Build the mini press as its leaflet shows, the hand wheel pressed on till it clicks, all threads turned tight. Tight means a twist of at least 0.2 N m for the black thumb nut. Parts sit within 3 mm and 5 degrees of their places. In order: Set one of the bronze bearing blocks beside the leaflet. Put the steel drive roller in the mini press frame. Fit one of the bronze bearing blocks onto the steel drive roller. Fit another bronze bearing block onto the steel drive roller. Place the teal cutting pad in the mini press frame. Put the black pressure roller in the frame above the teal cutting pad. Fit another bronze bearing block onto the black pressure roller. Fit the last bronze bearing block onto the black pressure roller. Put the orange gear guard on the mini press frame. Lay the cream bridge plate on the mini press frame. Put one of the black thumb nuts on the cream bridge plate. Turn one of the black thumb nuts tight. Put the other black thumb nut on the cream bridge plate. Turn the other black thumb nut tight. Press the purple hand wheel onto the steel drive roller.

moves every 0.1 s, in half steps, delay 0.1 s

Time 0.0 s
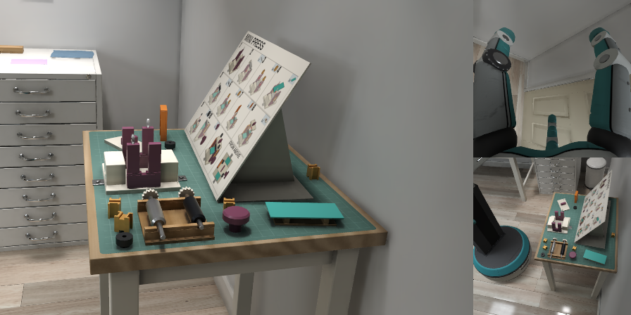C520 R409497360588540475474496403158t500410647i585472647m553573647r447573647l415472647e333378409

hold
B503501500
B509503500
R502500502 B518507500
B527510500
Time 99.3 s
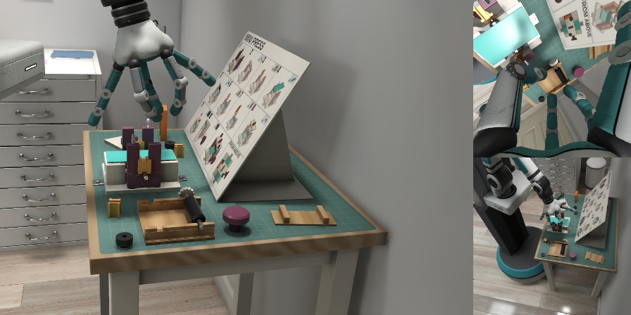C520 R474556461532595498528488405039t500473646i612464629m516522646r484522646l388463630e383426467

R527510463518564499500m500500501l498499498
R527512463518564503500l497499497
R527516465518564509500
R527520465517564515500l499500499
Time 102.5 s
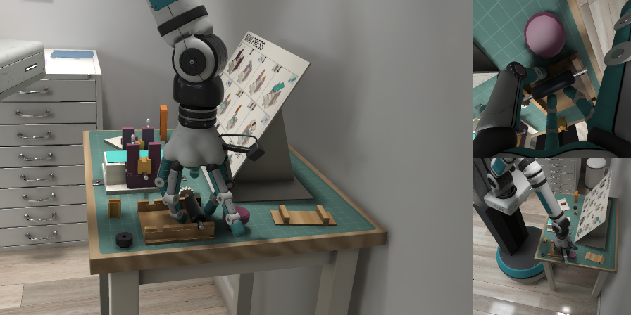C520 R490592442500600500407500462040t500472647i613463629m517522647r483522647l387463629e431447455

Rt500505500m497496500r503496500
Rm497495500
Rt500505500m497495500r503496500
Rt500505500m496495500r503496500
Rt500505500m496495499r503496500
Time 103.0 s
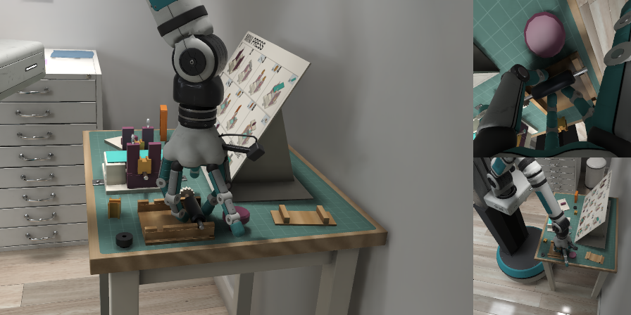C520 R490592442500600500407500462029t500478647i613463629m513518647r486518647l387463629e431447455

Rt500505500m499499499r503496500
Rt500500499r504496500
Rt500503499m498496498r501498499
Rt500506497i499500501m496493497r502496497l502501502
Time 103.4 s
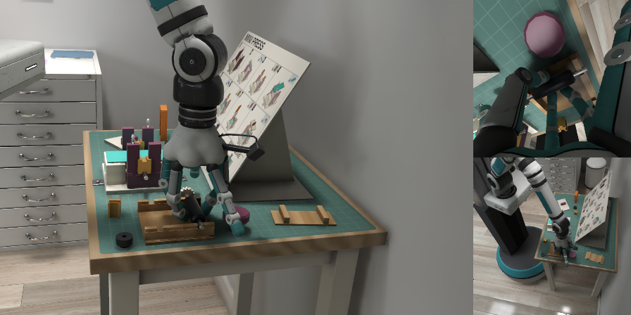C520 R490592442500600500407500462025t500479647i613463629m512518647r489516648l387463629e431447455

Rt500510496i495501504m494491496r503494496l506502505
Rt500510495i493502506m495491496r504493496
Rt500510495l506502505
Ri494502505l506502505
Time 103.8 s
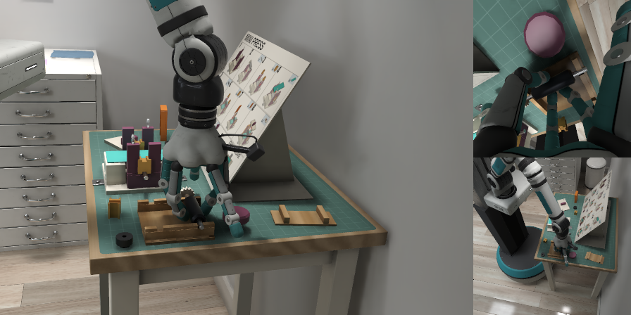C520 R490592442500600500407500462022t500481647i608465633m511517647r489515647l392465633e431447455

Ri494502505l506502505
Ri494502505l506502504
Ri494502504l506502504
R500494500i496502502m497491496l507502504
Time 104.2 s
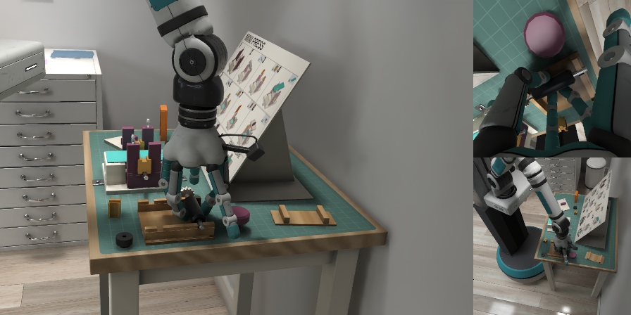C520 R490592442500600500407500462022t500481647i602467638m511517647r489515647l399468639e431447455

R500478500l507502504
R498456500i496502502r503493496l507502504
R492434508i493502504l507502504
R483420519
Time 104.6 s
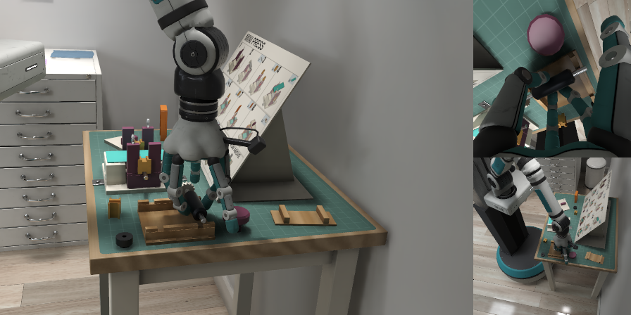C520 R490586442500600500407500462022t500481647i597469641m511516647r490515646l406470643e426443457

R471418539i494502503
R458426557
R447442570
R441456578
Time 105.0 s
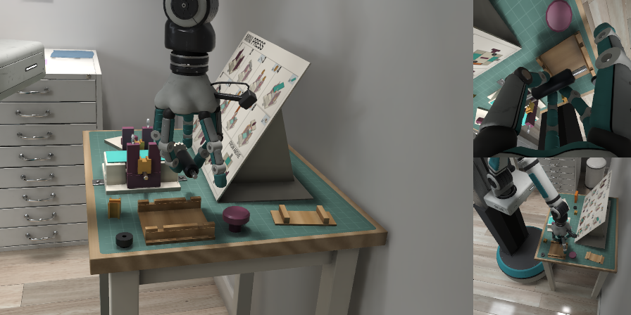C520 R482570452500600500407500462022t500480647i590471645m511516647r490515646l410471645e410433463

R439468580502498502500
R441474580i499500500r501493497l501500500
R443482576
R447488570
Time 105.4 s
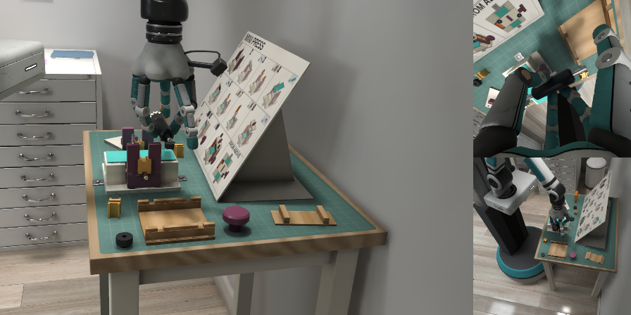C520 R469564469500600500408500461022t500480647i589471645m511516647r490515646l411471645e396428469

R454494558502498500500
R464500547
R477510529
R490516512
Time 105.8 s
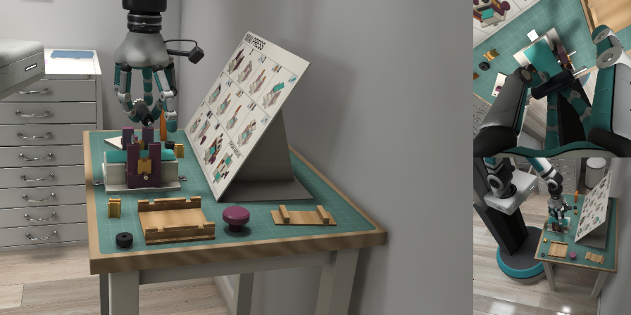C520 R460563481500600500408500460022t500480647i589471645m511516647r489515646l411471645e391427471

R496512502
hold
Rm498491497r501493497
hold
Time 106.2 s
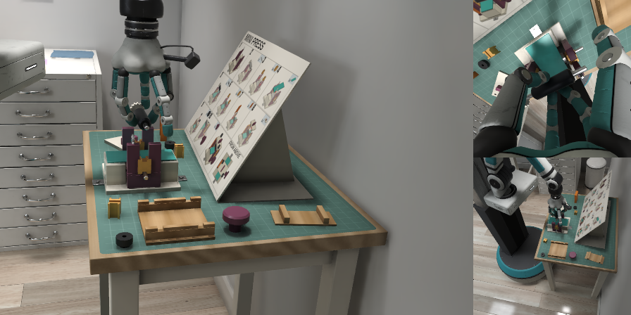C520 R460566482500600500408500461022t500480647i589471645m511516647r489515646l411471645e393427471

hold
hold
hold
R498498496
hold
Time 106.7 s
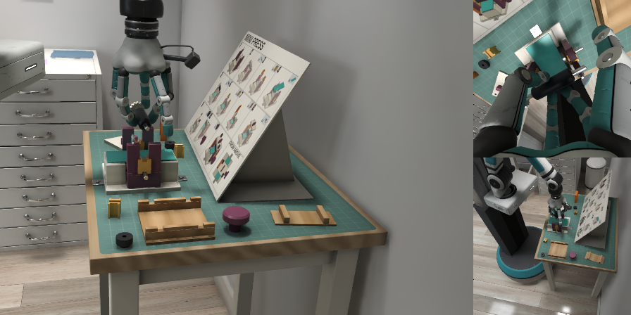C520 R460566482500600500408500460022t500480647i589471645m511516648r489515646l411471645e393427471

hold
hold
R498510498498502500500
R496524498496504498500
R496536498496504498500
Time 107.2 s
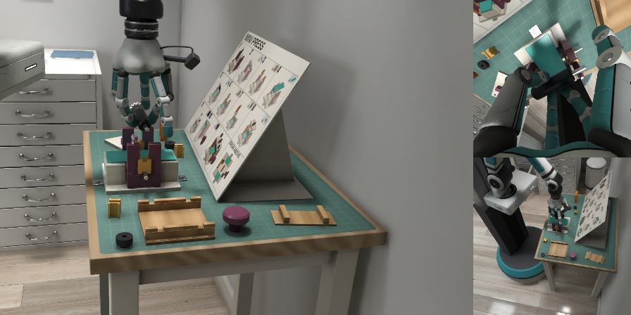C520 R460568482500600499408500461022t500480647i589471645m511516648r489515646l411471645e395428471

R498542498
R498542498
R498536498
R498526498
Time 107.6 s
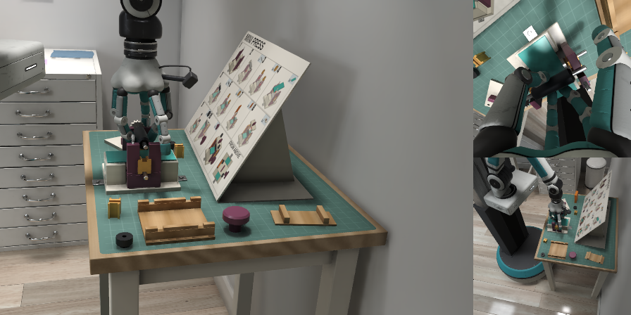C520 R460577482501600498407500463022t500480647i589471645m511516648r489515646l411471645e404431473

R498516498m498491495r500493497
R498506498
hold
hold
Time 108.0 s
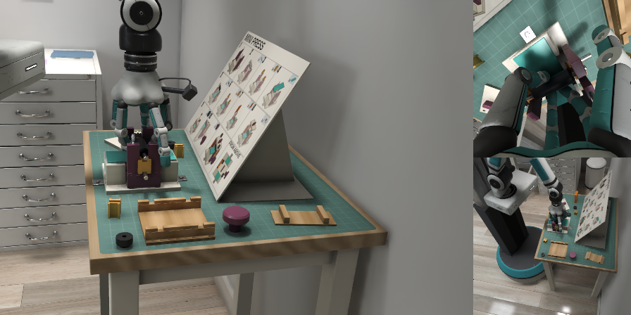C520 R460581482501600498407500463022t500480647i589471645m511516647r489515646l411471645e406432473

hold
R498498500t500506497m499495498r500496498
Rt500501500m500500501r500500501
Rt500499500m500501500r500501500
Rm501500500r499501500
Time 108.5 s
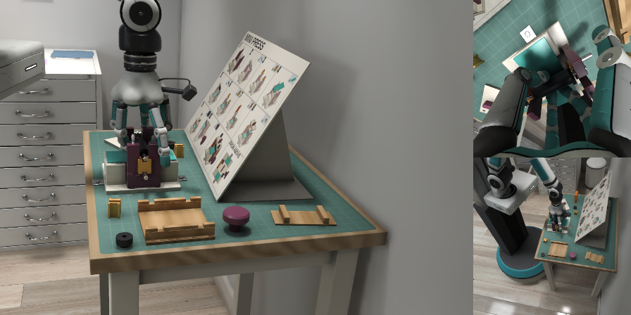C520 R459581482501600498407500463025t500479648i589471645m511517648r489516647l411471645e406432474

Rt500499499m501500499
Rt500499499i502499499m501501499r499501499l498499499
Rt500495500i503499499m504503499r497503500l497499499
Rt500496500i513496493m504504499l488496493
Rt500498500i516495491m503502500r498503500l487496492
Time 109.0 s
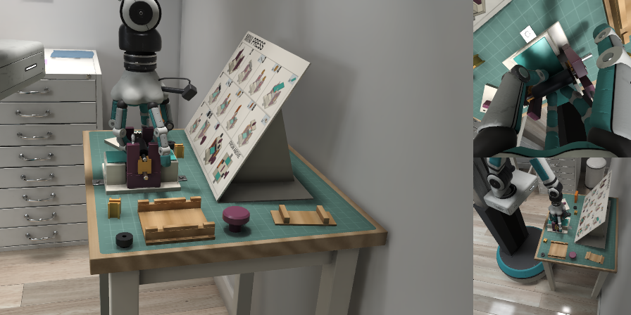C520 R459581482501600498407500463032t500475647i593470643m514520646r487518646l407470644e406432474

Ri515495490m501501500r499502500l487496492
Ri512496491l488496492
Ri508497493l490497493
Ri506498495l493498494
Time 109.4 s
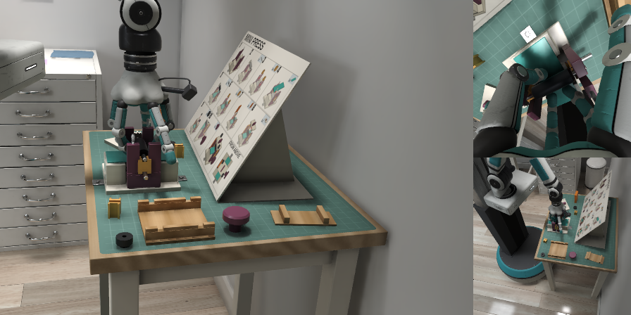C520 R459581482501600498407500463034t500475647i609464632m515521646r486520646l391465633e406432474

hold
Rl497499497
R498486498t500499500m500501500r499501500
R498466498
R498448496500494500500
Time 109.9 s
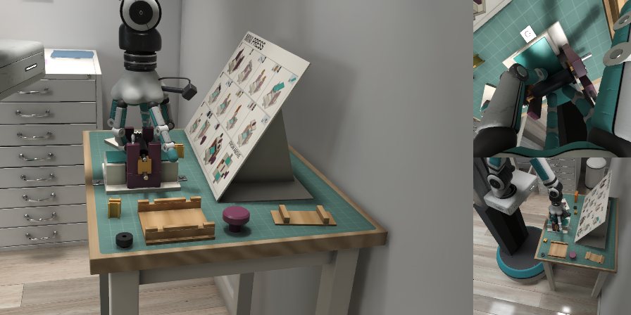C520 R460579482501600498407500463035t500474647i613463629m515521646r485520646l389464631e403430473

R498438496500486500500
R498442494500472502500
R498458488500458502500
R499474482500450502500
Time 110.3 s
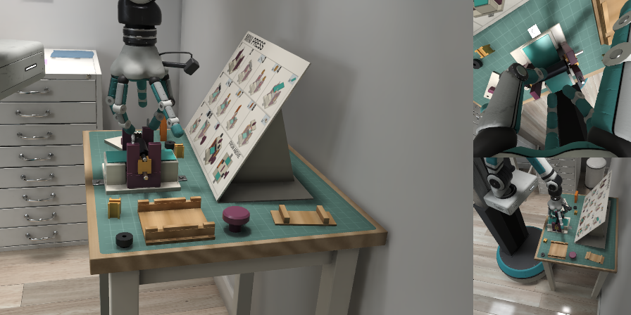C520 R459567481501600498414499449036t500474647i613463629m515522646r485521646l389464631e392427471

R497482478500450502500
R497484478500450502500
R497486476500450502500
R497488474500450500500
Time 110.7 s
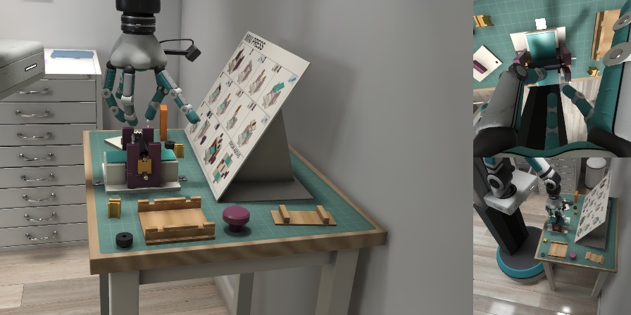C520 R459563477500600498440498420036t500474647i613463629m515522646r485521646l389464631e389427469

R497492474500450500500
R497494474500450500500
R497494474500450502500
R497496474500450502500
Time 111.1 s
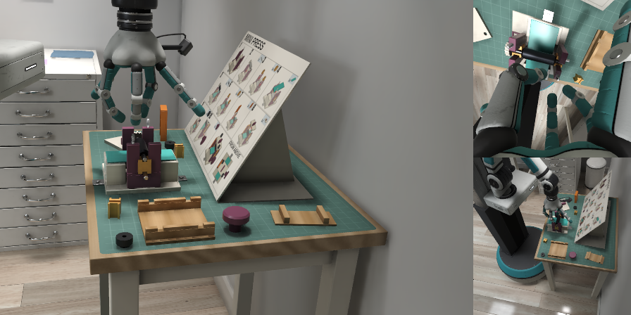C520 R459562471501600498474499404036t500474647i613463629m515522646r485521646l389464631e387426468

R497498474500450500500
R497498472500450500500
R497498472500450502500
R497500472500452502500
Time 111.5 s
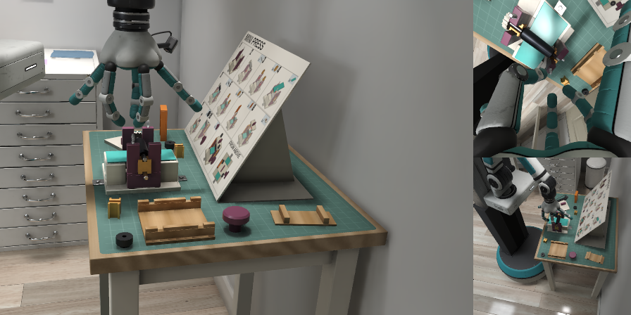C520 R459561466501600499511499401036t500474647i613463629m515522646r485521646l389464631e387426468

R497502472500452500500
R497504472500450500500
R497504472500450500500
R497506474500450500500
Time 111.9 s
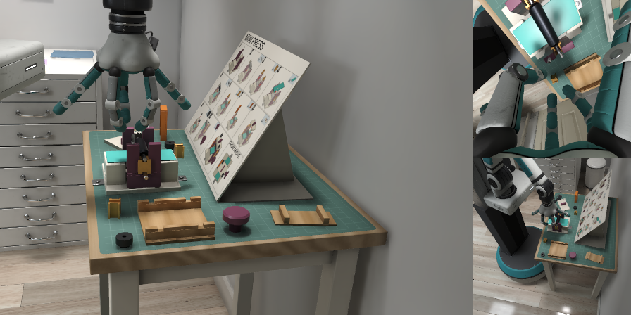C520 R458562460500600499547499412036t500474647i613463629m515522646r485521646l389464631e387426467

R497508474500452500500
R497508474500452500500
R497510472500450500500
R497512474500450500500
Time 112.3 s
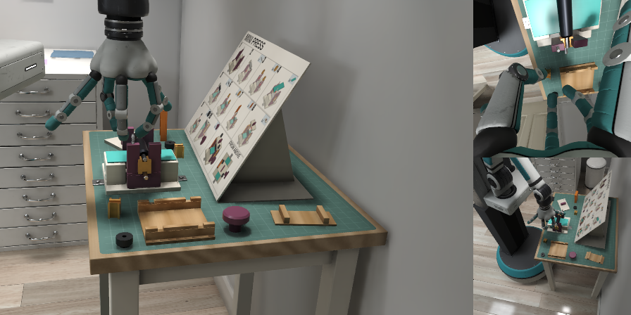C520 R458564454501600500576499435036t500474647i613463629m515522646r485521646l389464631e390427465

R497514474500450500500
R497516474500450500500
R497518476498450500500
R497522476498450500500
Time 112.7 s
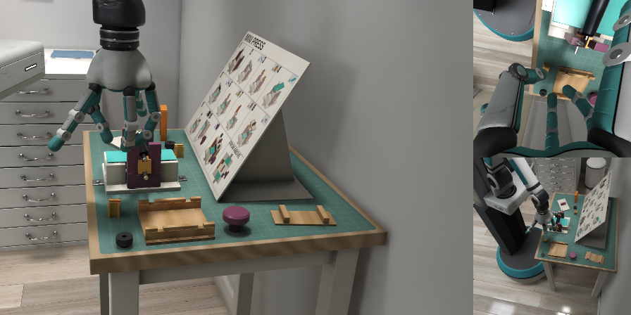C520 R458567449500600500595500468036t500474647i613463629m515522646r485521646l389464631e393428463

R497526478500448500500
R497532480500448500500
R497540482500448500500
R498544486500454500500
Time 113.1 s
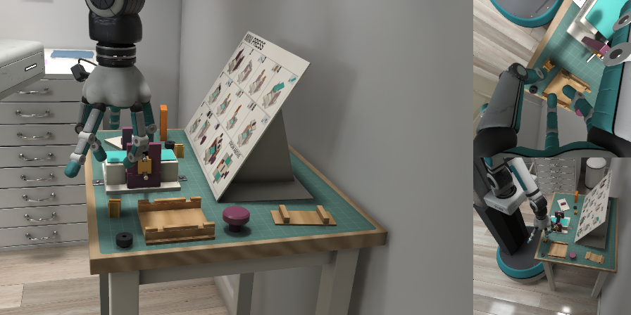C520 R457574444500600500600500507036t500474647i613463629m515522646r485521646l389464631e401430460

R498544492500468500500
R498534496500482500500
R498516498
hold
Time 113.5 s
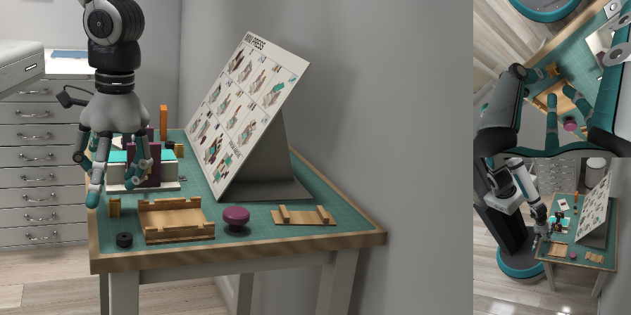C520 R457583443500600500596500527036t500474647i613463629m515522646r485521646l389464631e408433458

hold
hold
hold
R498512500500498500500
R498528500500496500500
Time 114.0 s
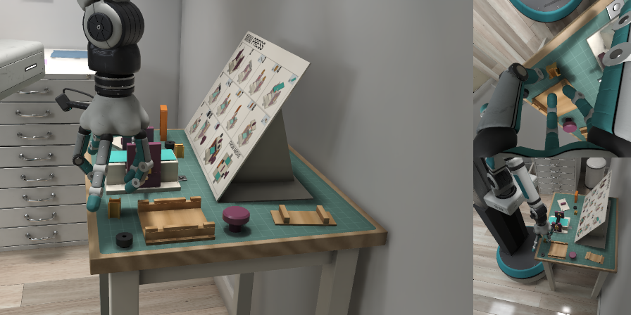C520 R457583443500600500596500527036t500474647i613463629m515522646r485521646l389464631e408433457

R498534500
R498534500
R498528500
R498522498
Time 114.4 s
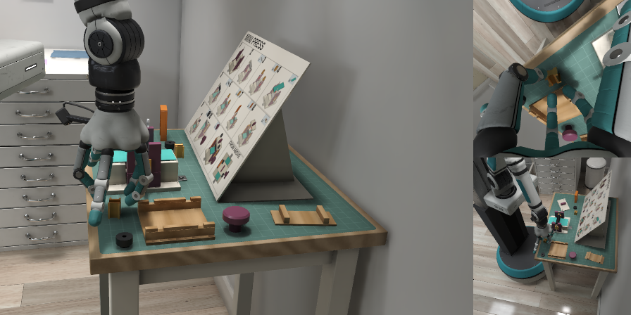C520 R457590443500600500596500529036t500474647i613463629m515522646r485521646l389464631e415436455

R498510498
R498502500
hold
hold
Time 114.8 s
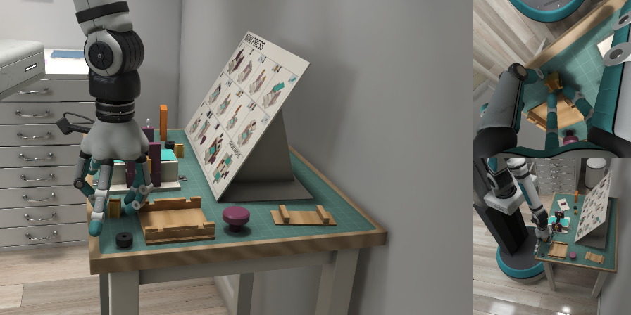C520 R457593443500600500596500529036t500474647i613463629m515522646r485521646l389464631e417437455

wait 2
Rt500504500m498497500r502497500
Rt500506500m497496500r503496500
hold
Rt500506500m497496500r503496500
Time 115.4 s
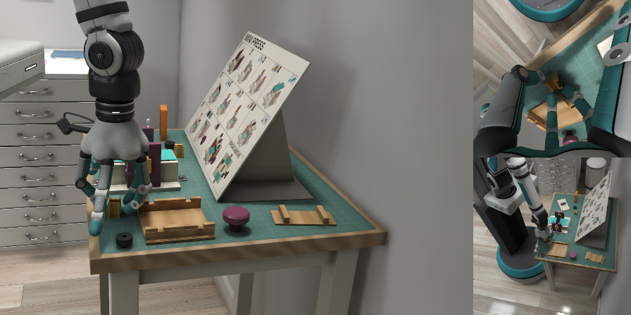C520 R457593443500600500596500529028t500479647i613463629m513519647r487518647l389464631e417437455

Rt500506500m497496500r503496500
Rt500506500m497496500r503496500
Rt500501500m499497500r503496500
Rm500500499r503496500
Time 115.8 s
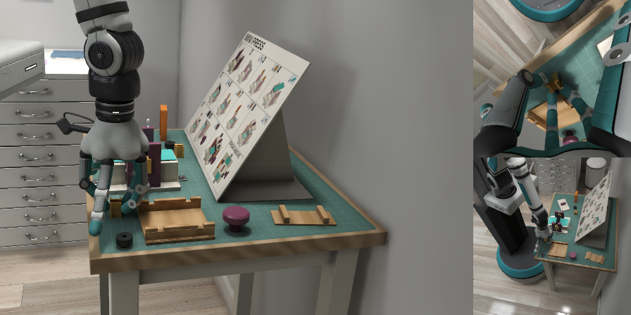C520 R457593443500600500596500529020t500483648i613463629m511516647r490515647l389464631e417437455

Rt500506497m498496498r502497498l499500499
Rt500513493i497501502m495492495r504494495l501500501
Rt500518490i494502505m492488493r506490492l504501504
Ri494502505r507489492l506502505
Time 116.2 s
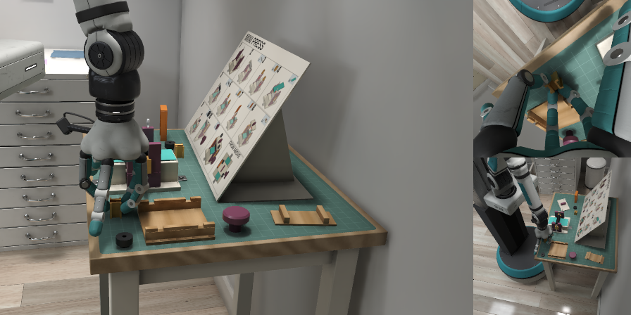C520 R457593443500600500596500529017t500485647i609464632m510515646r491514646l391464632e417437455

Ri494502505r506488493l507502506
Ri494502505l506502505
Ri494502505m495489494r504488494l506502504
Ri494502504l504501503
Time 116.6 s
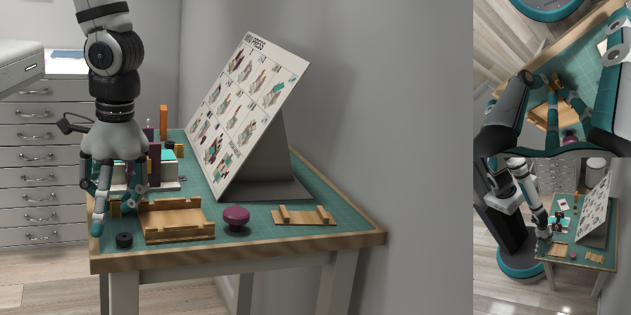C520 R457593443500600500596500529016t500485646i603466637m509515646r492514646l398467639e417437455

Ri494502504m495488494
R498486500l503501502
R498466500i495502503l501501500
R498440502500492500500
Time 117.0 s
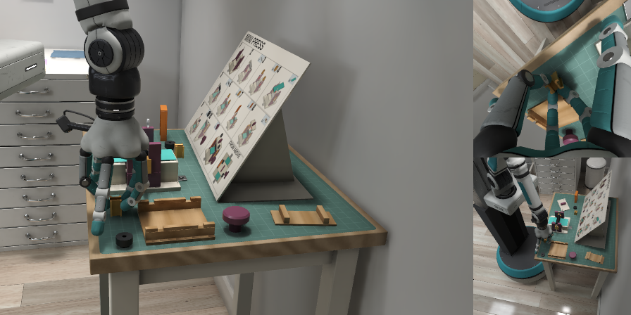C520 R457589443500600500596500529016t500485647i597468641m509514646r491514646l402468641e414436456

R500420504500476500500i496502502m496488493r504488493l501501501
R504412514500458500500i497501502l505502503
R507412528500442500500
R509424538500430500500i497501501r503488494l501500500
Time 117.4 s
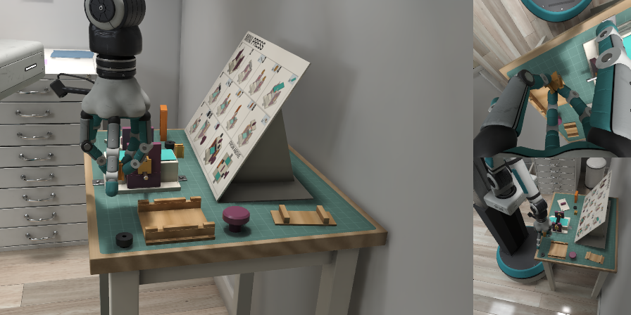C520 R458571447500600500583500556016t500485647i593470644m509514646r491514646l406470643e397429462

R510440544500426500500i499500500l501500500
R512456546500424502500m496488494l502500501
R514468549500424502500i498501501
R512478548502424500500r503487494l503501502
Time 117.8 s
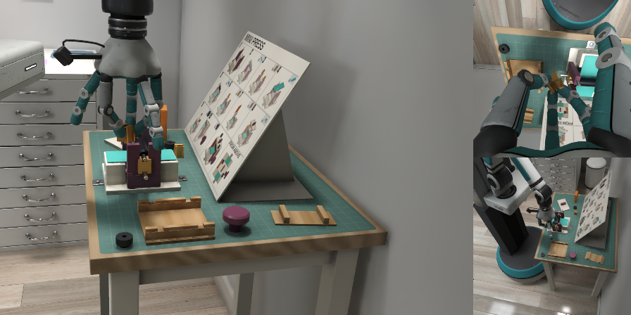C520 R461561457500600499540501592016t500485647i591470644m509514646r491513646l407470644e389427466

R512486548502424500500
R512494544502426500500
R511500542502426500500m497488494l500500499
R509510536500432500500
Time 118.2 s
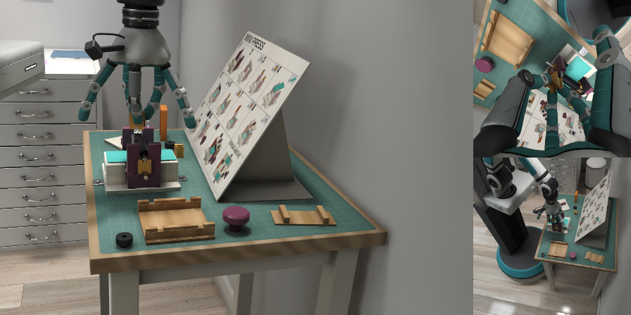C520 R463560467500600500484500599016t500484647i589471645m509514646r491513646l409470645e390427468

R505520526500438500500
R502528514502456500500l502501501
R500532504502480500500
R498524500
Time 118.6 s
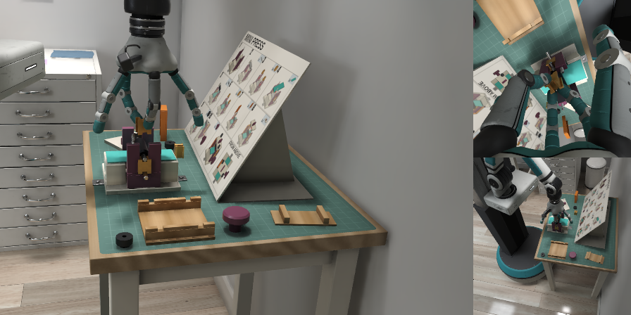C520 R464566471499600500453500588016t500484647i589471645m509514646r491513646l410471645e396428469

R498510498
hold
hold
hold
R500500498500508500500r502486493
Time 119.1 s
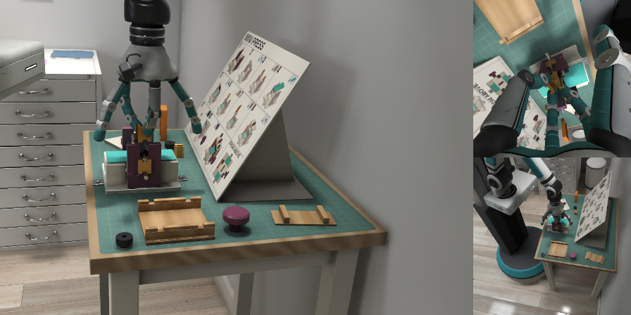C520 R464567471499600500453500588016t500484647i589471645m509514646r491513646l411471645e397428469

R502502496498524502500
R502506494498526502500
R500508496
R500508498
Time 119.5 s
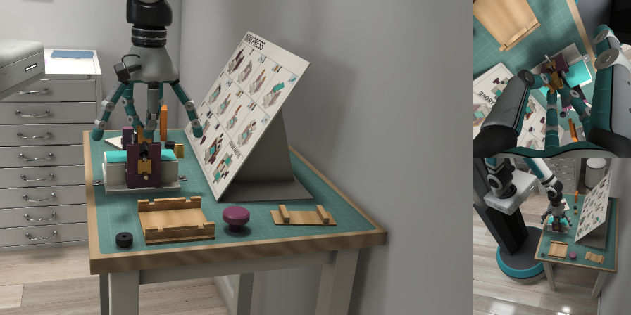C520 R465568471498600499466500594016t500484647i589471645m509514646r490513646l411471645e399429469

R498508498
R498510498
R498510498
R498508498m498487494
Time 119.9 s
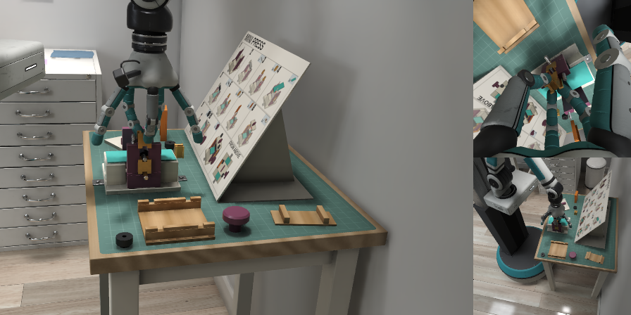C520 R465571471498600499466500594016t500484647i589471645m509514646r490513646l411471645e401430469

R498508498
R498510498
R498510498
R498508498
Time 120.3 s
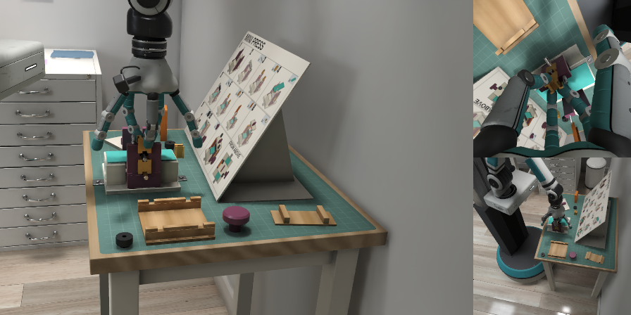C520 R465573471498600499465500594016t500484647i589471645m509514646r490513646l411471645e403430469

R498508498
R498510498
R498510498
R498506498
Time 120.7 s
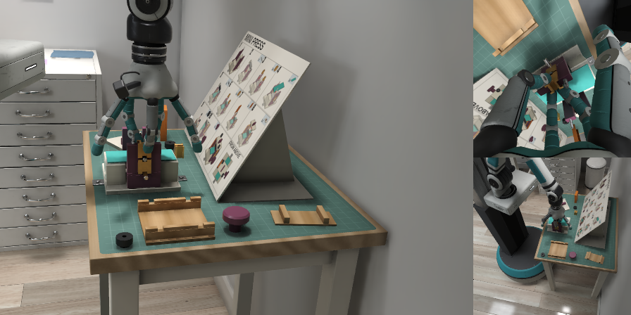C520 R465576471498600499465500594016t500484647i589471645m509514646r490513646l411471645e405431469

hold
hold
R498498498
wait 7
Rt500512494m498492496r503491495
R498500498t500503498m500497499r500497499
R500502498t500499500m501500500r499500500
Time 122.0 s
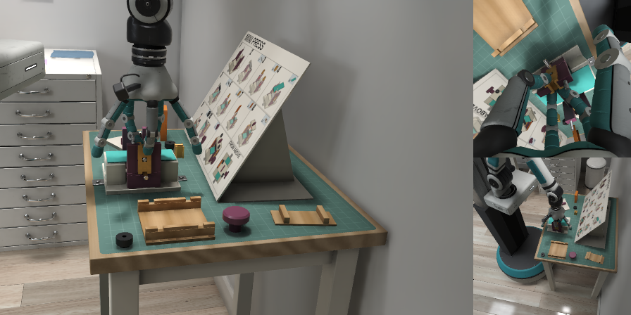C520 R465576471498600499465501594017t500484647i589471645m509514646r490513646l411471645e405431469

Rm501500500r499500500
Rt500499500m501501500r499501500
Rm501501500
Rt500497499m503503500r498503499
R498500498t500496499m504504500r497503499
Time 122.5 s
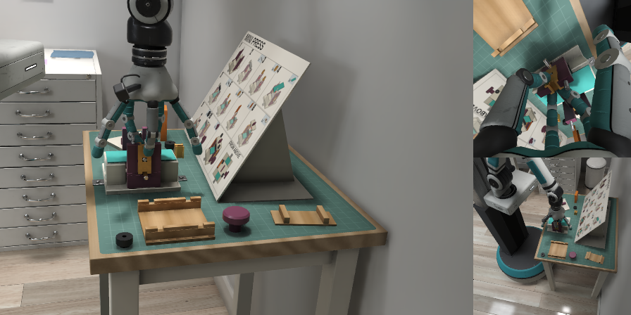C520 R465576471498600499465500594021t500481647i589471645m510516645r489515646l411471645e406431469

Rm504504501r498502500
Rt500499500m503504501
hold
hold
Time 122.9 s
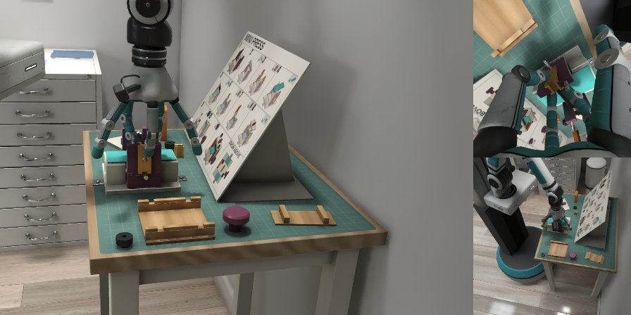C520 R465576471498600499465500594029t500479646i589471645m514519646r487517646l411471645e406431469

R498476498t500496500i508497496m501502500r499502500l492497496
R498454500500498498500t500495500i513495492m502503500r498504500l487496492
R500442510500482490500t500495500i518494488m502502500l484495490
R501442524501466482500i515495489m501500500l487496491
